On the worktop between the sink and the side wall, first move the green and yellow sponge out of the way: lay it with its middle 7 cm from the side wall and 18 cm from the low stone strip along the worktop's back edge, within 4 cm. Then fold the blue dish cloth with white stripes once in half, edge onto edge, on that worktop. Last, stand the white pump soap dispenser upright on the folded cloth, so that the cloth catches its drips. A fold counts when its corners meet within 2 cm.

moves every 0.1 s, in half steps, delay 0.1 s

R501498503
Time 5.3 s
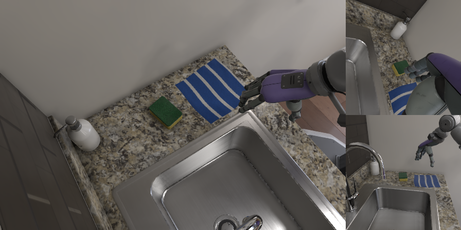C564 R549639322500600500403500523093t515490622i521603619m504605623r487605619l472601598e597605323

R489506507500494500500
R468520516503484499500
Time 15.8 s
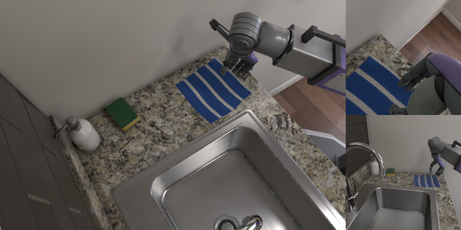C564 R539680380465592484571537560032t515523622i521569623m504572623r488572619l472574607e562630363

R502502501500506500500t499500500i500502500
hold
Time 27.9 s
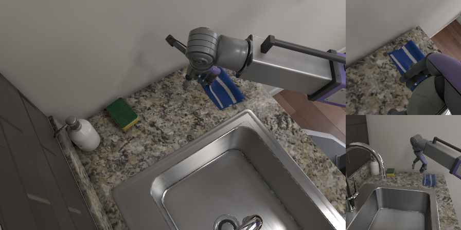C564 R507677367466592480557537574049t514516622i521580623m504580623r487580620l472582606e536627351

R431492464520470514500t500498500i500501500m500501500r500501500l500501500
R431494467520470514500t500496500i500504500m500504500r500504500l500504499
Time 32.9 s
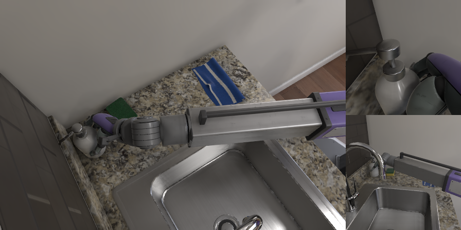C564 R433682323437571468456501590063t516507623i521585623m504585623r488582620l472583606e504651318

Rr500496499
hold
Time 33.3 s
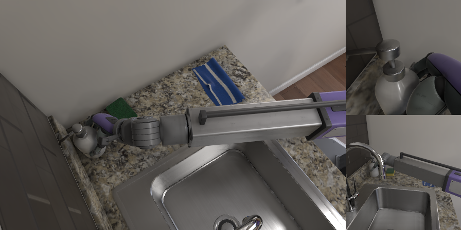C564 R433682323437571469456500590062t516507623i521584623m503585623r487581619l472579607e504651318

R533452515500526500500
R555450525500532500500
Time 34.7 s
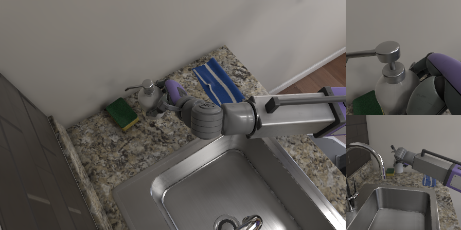C564 R482668349430570509513500599062t514507623i520584623m503585623r487581619l472579607e539639319

R582498543501518498500
R582500543498520499500t504530494i500480499
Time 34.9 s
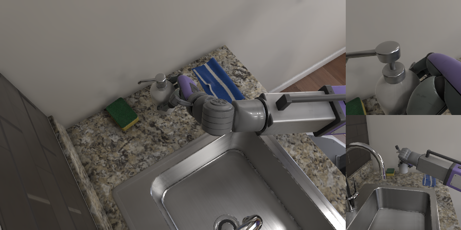C564 R490668353431571514519500598062t514507623i520584623m503585623r487581619l472579607e545640321

R582502543498520499500
R581502544500520500500
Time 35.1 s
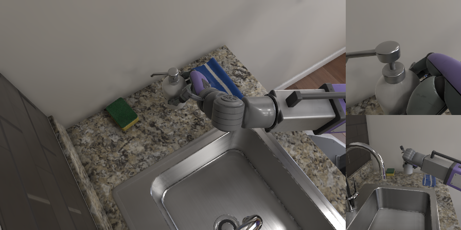C564 R498669357432571518527501596063t514507623i521584623m503585623r487581619l472579607e551640323

R582504545500522500500
R582506543500522500500
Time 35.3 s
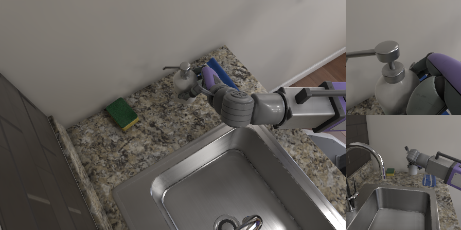C564 R506669362433571523533500594063t514507623i521584623m503585623r487581619l472579607e556641325

R580510542500524500500
R580514542500526500500
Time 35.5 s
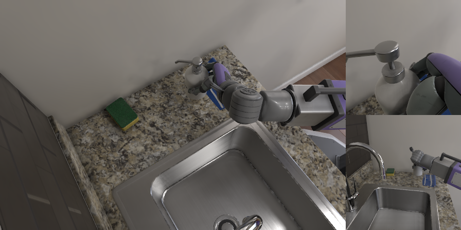C564 R515670366435571528541501591063t514507623i521584623m503585623r487581619l472579607e562642327

R576520540501526498500
R568524535501526498500
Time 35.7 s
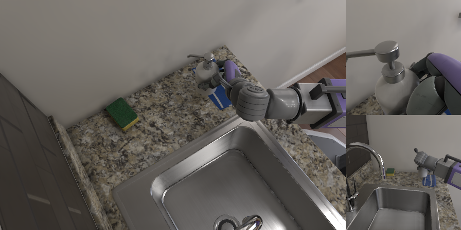C564 R523672371438570534549501587063t514507623i521584623m503585623r487581619l472579607e566643330

R556528530500526500500
R541530521500526500500
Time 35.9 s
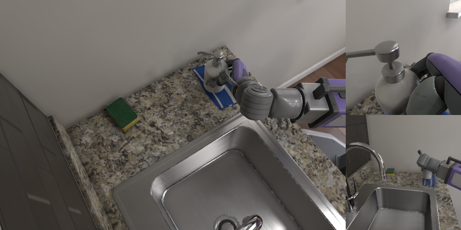C564 R529675375442570540557500582063t514507623i521584623m503585623r487581619l472579607e569646331

R527530513498522499500
R512526507498516499500
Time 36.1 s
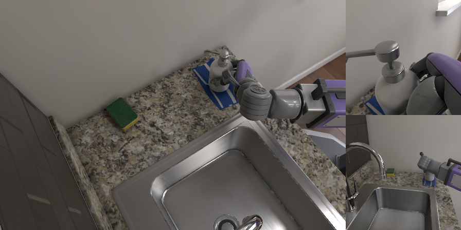C564 R533679377445570545564500577063t514507623i521584623m503585623r487581619l472579607e570649332

R505516503500510500500
hold
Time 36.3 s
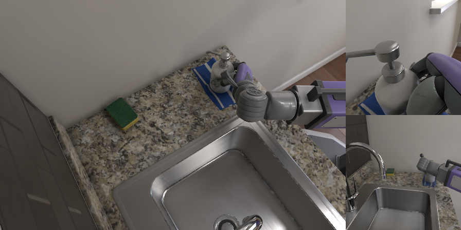C564 R534682377448571548568500574063t515507623i521584623m503585623r487581619l472579607e569651333

hold
hold
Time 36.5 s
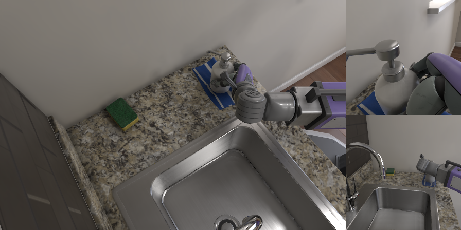C564 R534682377448570548568500573063t516507623i521584623m503585623r487581619l472579607e568652332

R501500503t501522497i500484500m501495500r500497500
Rt500508499i500495500m500498500r500499500
Rt500499500i500501500m500501500r500501500
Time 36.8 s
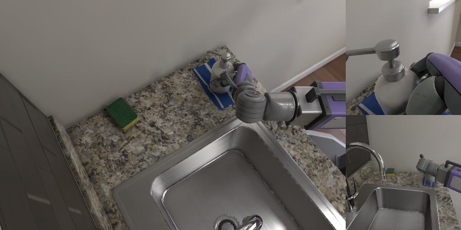C564 R534682377448570548568500573063t516507623i521585623m504585623r487581619l472579607e568652332

R502500501l500501500
Rt500499500m500501500r500501500l500502500
Rt500499500i500499500m500501500r500501500
Rt499497499i500502500m500503500r500503500l500503499
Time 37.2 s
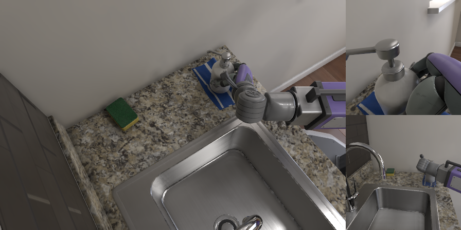C564 R534682377448570548568500573067t517505623i521587623m503587623r487582619l472581607e568652332

Rt499494499i500506499m500506500r500509500l501506498
R502500501500502500500t499494499i500509498m500509500r500512500l501509497
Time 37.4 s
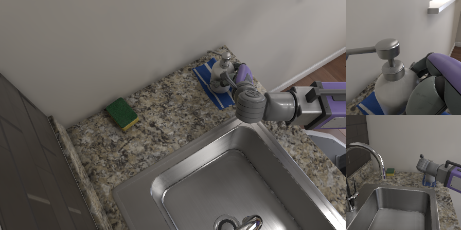C564 R534682377448570548568500573070t516503623i521589623m503588623r487583619l472582606e568652332

Rm500508500r500510500l500509497
R501498503i500504500m501504500r500507500l500508497
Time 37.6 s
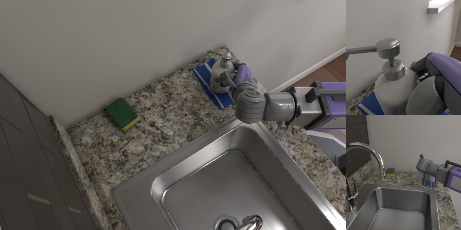C564 R534682377449570549569500572080t516499622i521594621m503594623r487592619l473588605e568652332

Rt499500500l499506497
Rt500501500i500499501
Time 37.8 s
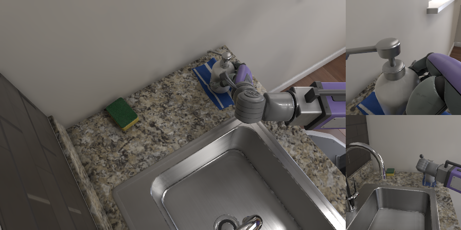C564 R534682377449570549569500572083t515498622i521597621m504596623r487595619l472593603e568652332

Rt500501500l500502499
R504498498t500499500i500501500m500502500r500502500
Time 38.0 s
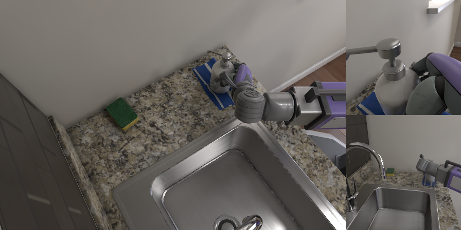C564 R534682377449570549569500572083t515498622i521596621m504596623r487596619l472595601e568652332

R513492489l501500501
R526484478l500501500
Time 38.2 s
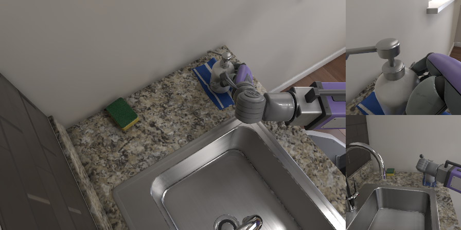C564 R535682377449570549569500572083t515498622i521596621m504597623r487597619l472596601e568652332

R534472473t500497500i500503499m500503500r500503500l500503499
R534462469t500498500i500502500m500502500r500502500
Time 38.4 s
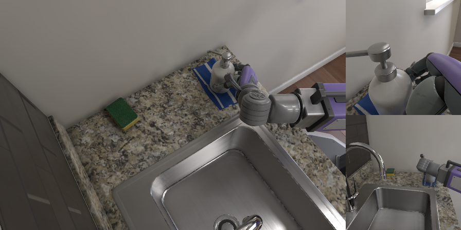C564 R538680374449570549569500572085t515497622i521597621m504598623r487598619l472596601e570651330

R533452471t500496500i500504499m500504500r500503500l500503498
R531446474t500498500i500502500m500502500l500501499
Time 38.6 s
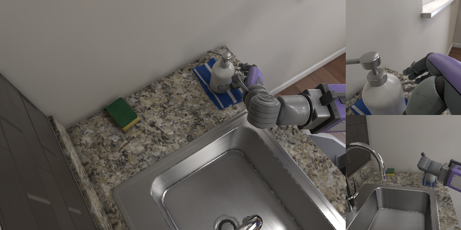C564 R541676371449570549569500572089t515495622i521599621m504600623r487600619l472598600e574648328

R525444480t500496500i500504499m500504500r501501501l500503499
R518450485r501502501
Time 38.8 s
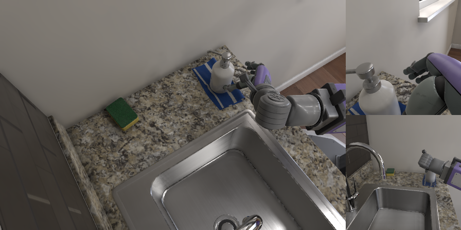C564 R544670368449570549569500572092t515493622i521601620m504602623r487602619l472599600e577644325

R511470493r500503500
hold
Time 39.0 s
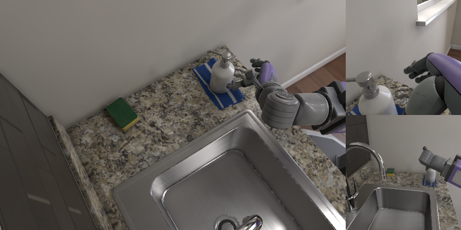C564 R546665366449571549569500572093t515491622i521603619m504604623r488603620l472601599e578639324

hold
hold
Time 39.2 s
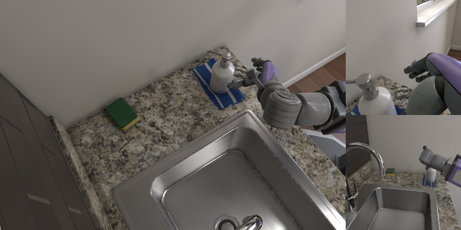C564 R546665366449571549569500572093t515491622i521603619m504604623r487604620l472601599e579638324

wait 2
R500500500
hold
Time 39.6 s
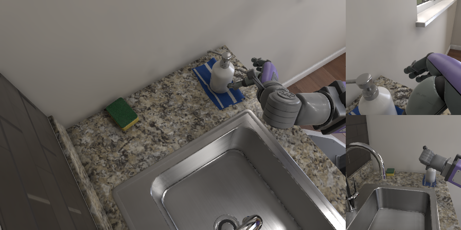C564 R546665366449570549569500572093t515491622i521603619m504604623r487605619l472601599e579638324

hold
hold
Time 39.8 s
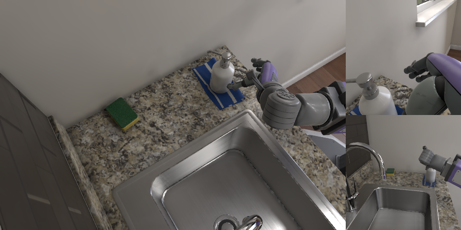C564 R546665366449570549569500572093t515491622i521603619m504604623r487605619l472601599e578639323

hold
hold
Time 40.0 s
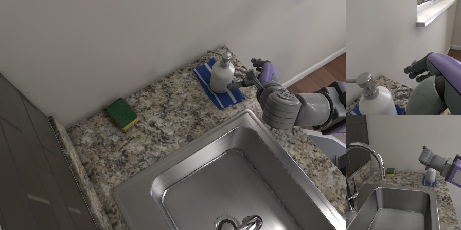C564 R546665366449570549569500572093t515491622i521603619m504604623r487605619l472601599e578639323

hold
hold
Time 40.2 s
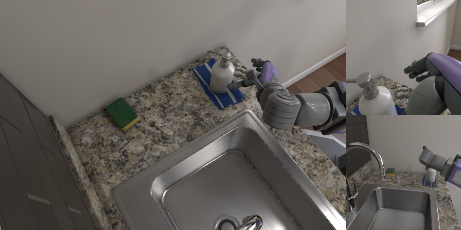C564 R546665366449570549569500572093t515491622i521603619m504604623r487605619l472601599e578639323

hold
hold
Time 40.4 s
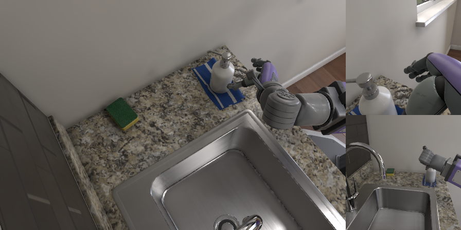C564 R546665366449570549569500572093t515491622i521603619m504604623r487605619l472601599e578639323

done
